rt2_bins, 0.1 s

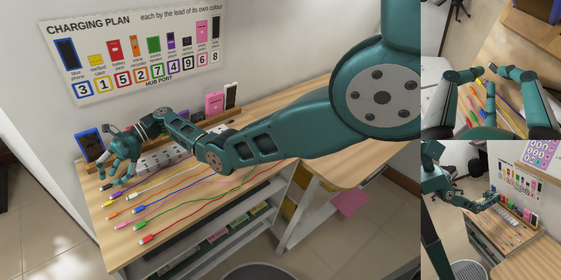R 542 291 43, -2 64 -77, 3 -77 -64, 29, tips 0 -23 152, 20 11 152, -20 11 153. Base. Camera 10 283 592, 61 -42 -67, -55 -83 1

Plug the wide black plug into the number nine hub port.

0 128 131 123 128 128 128 207 128 128 128 128 128 128 128 128 128 128 128 128
